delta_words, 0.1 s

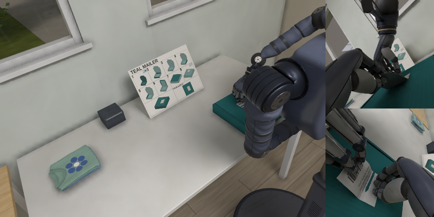R 319 827 998, 0 100 0, -84 0 -55, 3, tips 15 38 125, 21 55 126, 4 56 125, -12 56 122, -27 59 110. L 370 798 936, -63 52 58, 37 85 -37, 0, tips 15 -41 124, 22 -52 126, 4 -55 125, -11 -56 121, -29 -58 110. Base. Camera 902, -9 63 77, 99 14 0

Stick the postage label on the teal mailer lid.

R down 2 open 1t500500500i500501500m500500500r500500500l500500500 L down 1 open 1t500503500i500497500m500497500r500499500l500499500
